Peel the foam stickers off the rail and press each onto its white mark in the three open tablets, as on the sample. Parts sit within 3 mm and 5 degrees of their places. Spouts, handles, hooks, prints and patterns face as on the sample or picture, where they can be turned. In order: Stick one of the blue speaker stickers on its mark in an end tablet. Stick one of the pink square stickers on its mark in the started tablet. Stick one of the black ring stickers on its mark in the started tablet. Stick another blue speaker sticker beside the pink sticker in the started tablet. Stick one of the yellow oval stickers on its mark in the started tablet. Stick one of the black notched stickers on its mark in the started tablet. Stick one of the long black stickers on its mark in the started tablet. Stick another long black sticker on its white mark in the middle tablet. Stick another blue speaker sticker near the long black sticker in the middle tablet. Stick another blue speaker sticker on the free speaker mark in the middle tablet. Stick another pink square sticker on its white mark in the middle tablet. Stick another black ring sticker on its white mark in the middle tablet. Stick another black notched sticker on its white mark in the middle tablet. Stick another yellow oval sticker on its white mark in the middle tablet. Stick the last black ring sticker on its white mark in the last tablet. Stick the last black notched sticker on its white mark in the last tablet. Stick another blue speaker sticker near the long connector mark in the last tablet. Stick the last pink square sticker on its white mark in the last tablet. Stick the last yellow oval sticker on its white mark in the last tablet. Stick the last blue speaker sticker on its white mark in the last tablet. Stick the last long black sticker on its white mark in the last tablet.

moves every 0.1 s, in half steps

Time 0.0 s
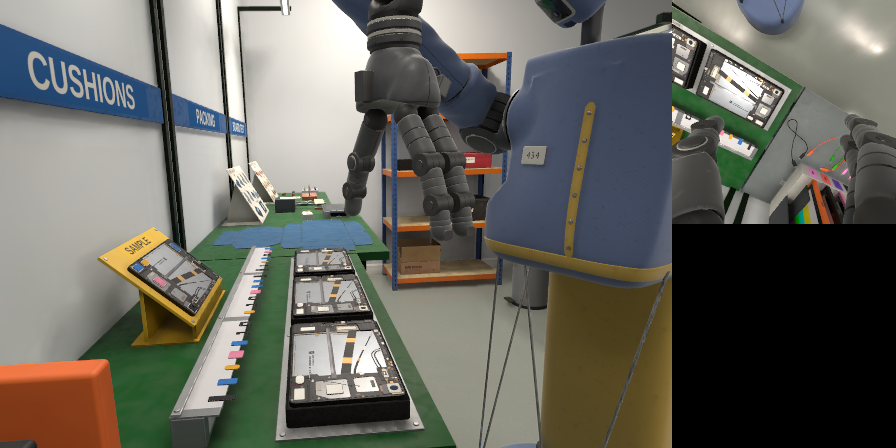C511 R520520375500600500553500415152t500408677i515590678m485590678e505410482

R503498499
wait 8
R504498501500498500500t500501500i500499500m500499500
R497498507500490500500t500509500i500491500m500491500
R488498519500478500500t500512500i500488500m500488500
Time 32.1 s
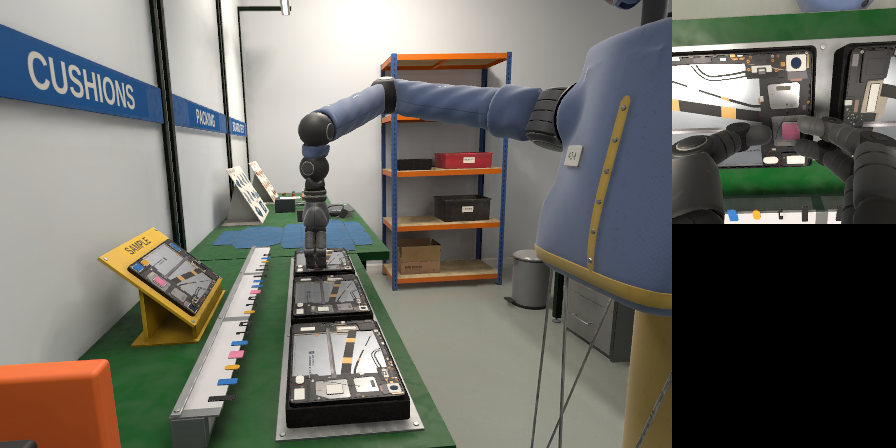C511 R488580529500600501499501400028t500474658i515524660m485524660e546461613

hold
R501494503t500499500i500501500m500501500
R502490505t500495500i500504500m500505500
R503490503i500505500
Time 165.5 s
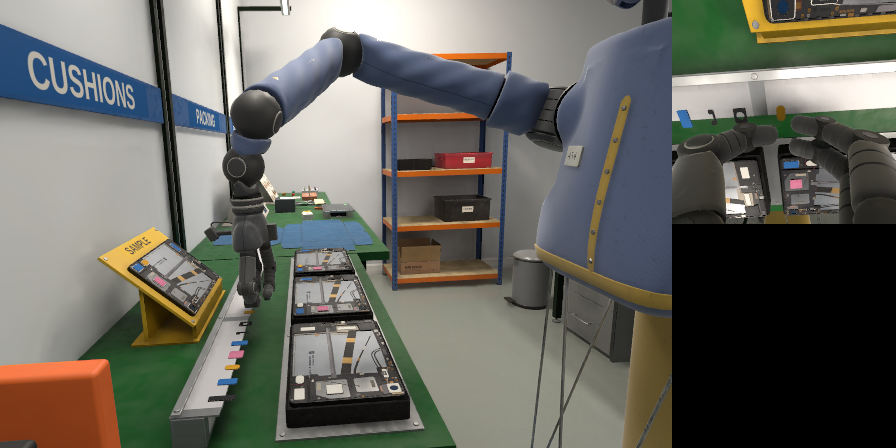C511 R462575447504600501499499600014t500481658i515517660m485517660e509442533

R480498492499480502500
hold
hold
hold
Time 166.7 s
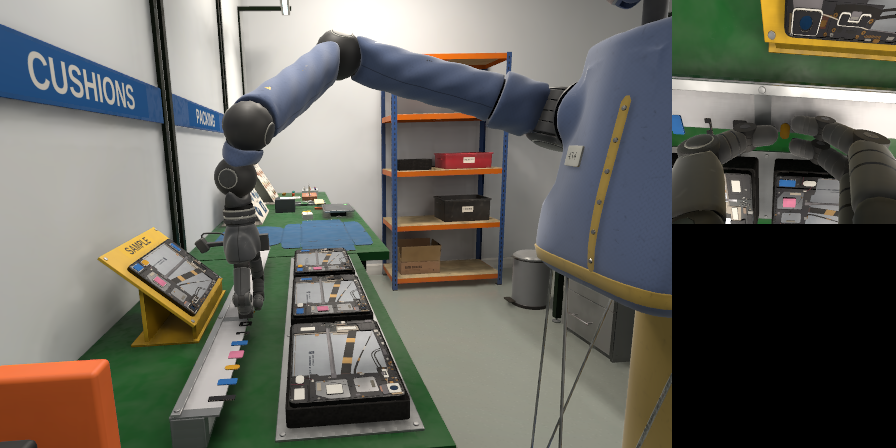C511 R459579446503600500491500600013t500481658i515517659m485517660e507445531

R503502499t500500501
Ri500501501
Rt500505501i500497501m500496500
Ri500496501m500495500
Rm500495500
Rt500503500i500496501m500499500
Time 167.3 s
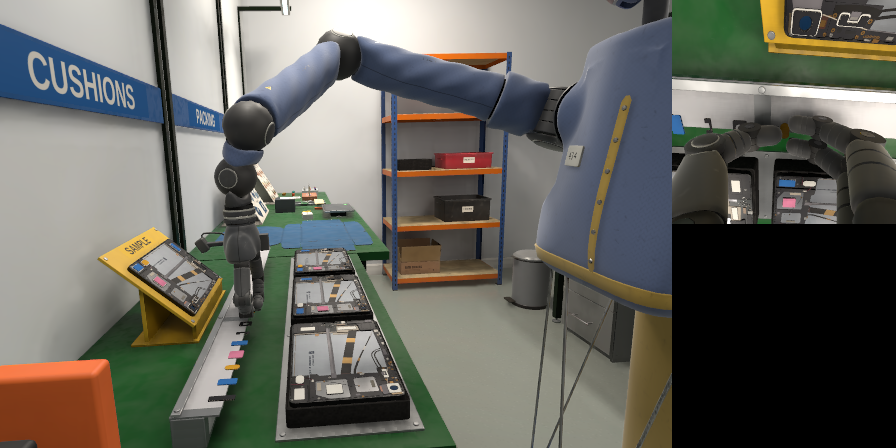C511 R459579447503600500491500600005t500486658i515514660m485514661e507445531

Rt500503500i500501500m500500499
Rt500500499i500499500m500498499
R503502497
R503494499e501496496
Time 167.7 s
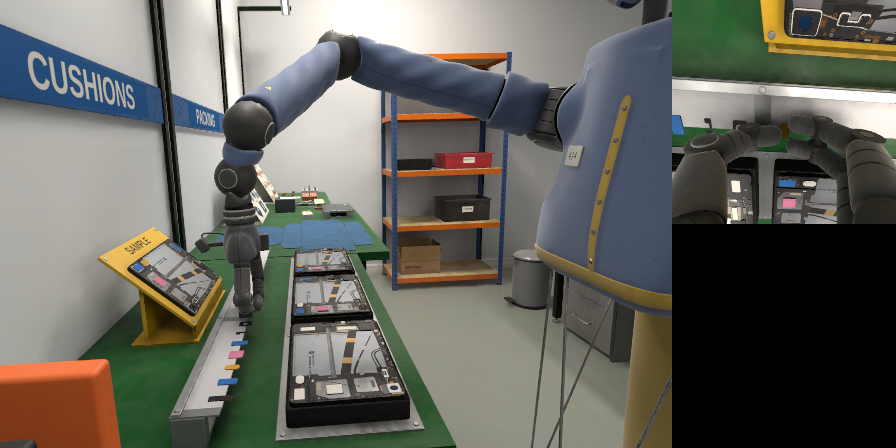C511 R459579446503600500491500600005t500486658i515514659m485513660e507445531

R503484499500502500500
R508476501500512500500
R516476504499524502500t500501500
R527480513501546503500
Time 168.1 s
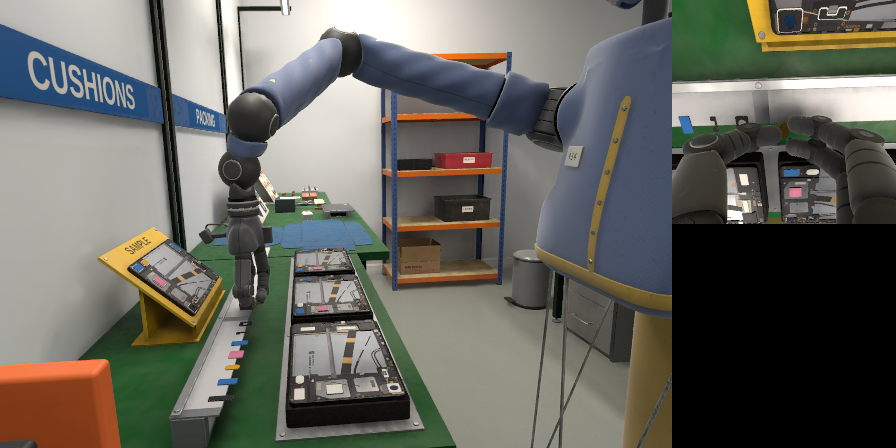C511 R461575448502600500505500600005t500485658i515513660m485513660e508442533

R538482517500566500500
R543486521500580500500t500502499e501534558
R545490522502586501500
R548494521502586501500
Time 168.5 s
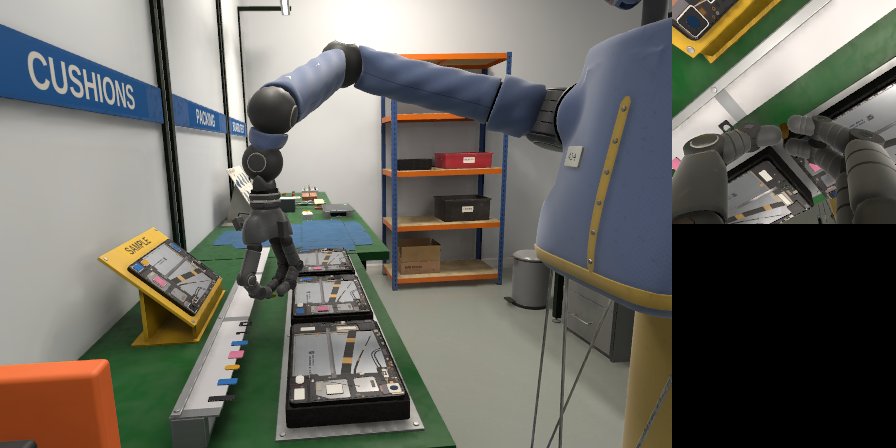C511 R470573453501600499562500578005t500486658i515513660m485513660e509447545

R546494520502586501500
R546494520500584500500e504522538
R542496519500580500500e506516535
R536496517503568499500e505508521
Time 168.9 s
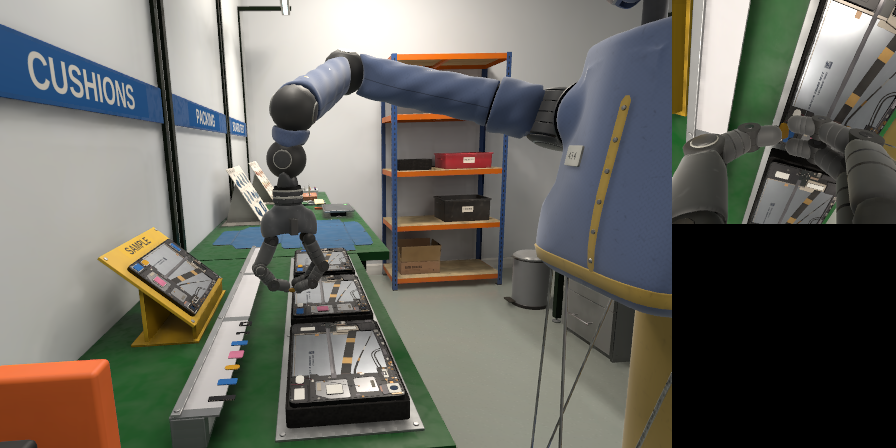C511 R480572458499600499596501527005t500486658i515513660m485513660e511451555

R526498510503546499500e504496510
R515496506501526498500e504494506
R507496503501512498500
R503498499
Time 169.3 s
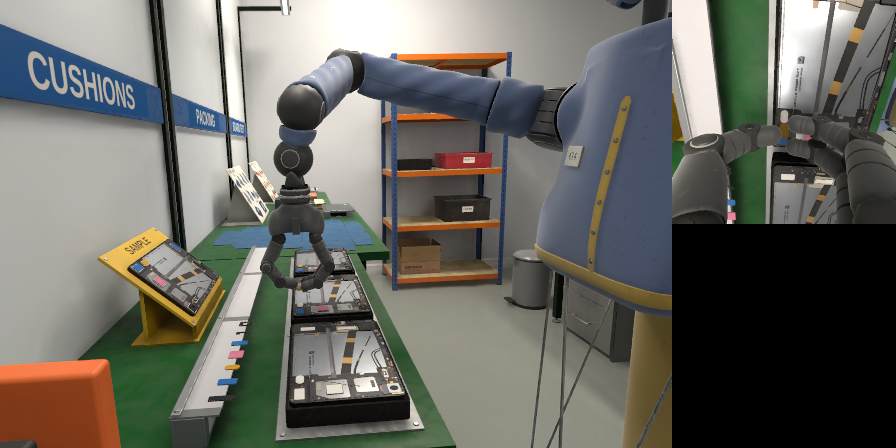C511 R482572459500600500600500509005t500486658i515513660m485513660e512450557

hold
hold
R502510501
R502524505
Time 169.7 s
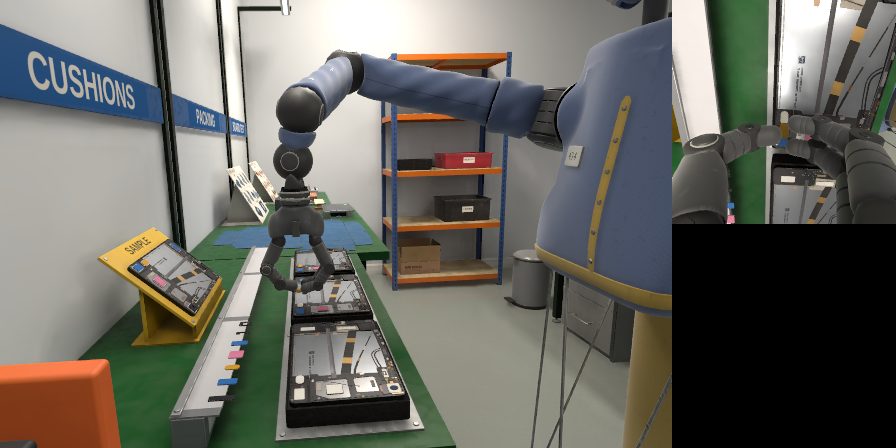C511 R482574459500600500600500509005t500486658i515513660m485513660e512451556

R502530505
R501526503499500502500
R501522503
R502516501
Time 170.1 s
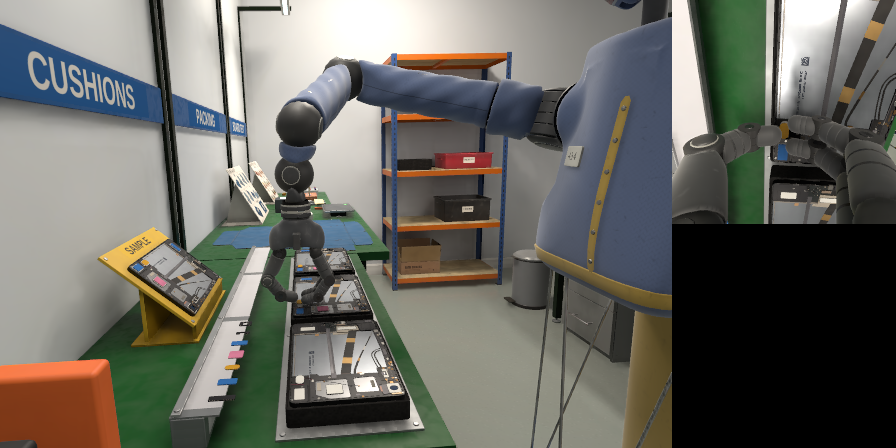C511 R482580461500600500600500509005t500486658i515513660m485513660e511455557

R503510499
R503506499
hold
hold
Rt500501500m500499500
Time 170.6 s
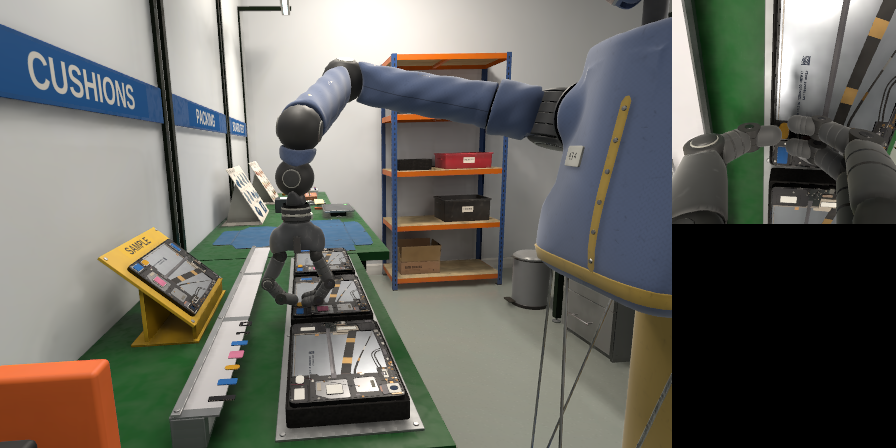C511 R482581461500600500600500509005t500486658i515513660m485513660e510456557

Rt500501500m500499500
Rt500498500i500502500m500502500
Rt500497500i500503500m500503500
Rt500496500i500504500m500504500
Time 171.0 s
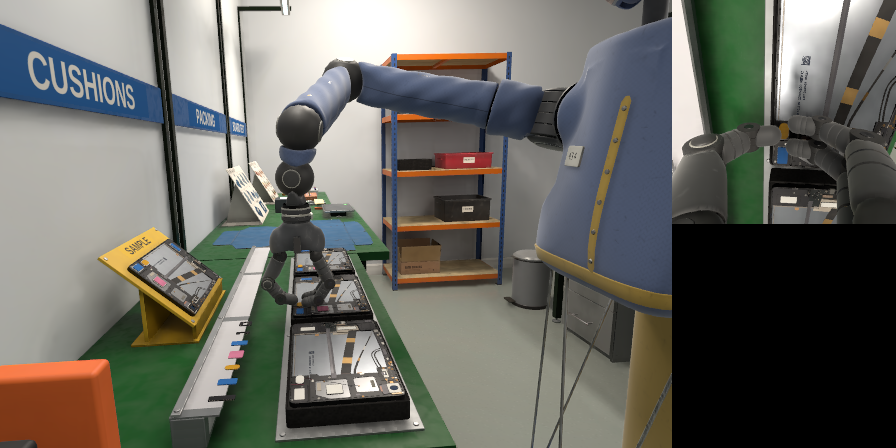C511 R482582461500600500600500509007t500485658i515514659m485514659e510456557

hold
Ri500503501m500503501
Ri500503501m500503501
Rt500498500
R503498499t500498500
R503494499t500499500i500502501
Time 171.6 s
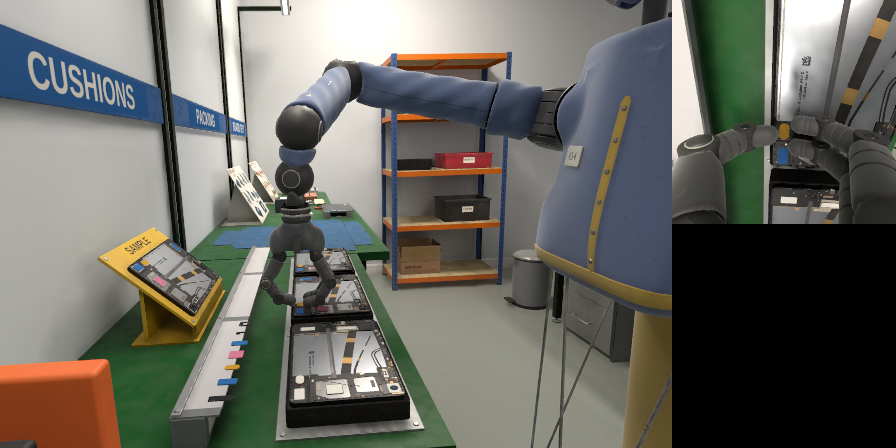C511 R482581461500600500600500509014t500481658i515517659m485517659e510456557

R503490497t500501500m500502501
R503490497i500500501m500500501
R503492499i500499500
Rt500500501m500499500
